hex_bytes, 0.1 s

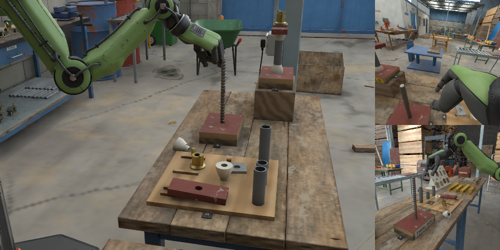R 68 274 1142, 21 89 40, 92 -5 -38, 15, tips 15 26 125, 16 67 127, 6 44 73, -10 40 65. Base. Camera 530, -1 38 93, 100 1 0

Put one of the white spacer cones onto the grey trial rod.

7D47CD83B81C7877449BA800800800800800800800800800800800800800800800
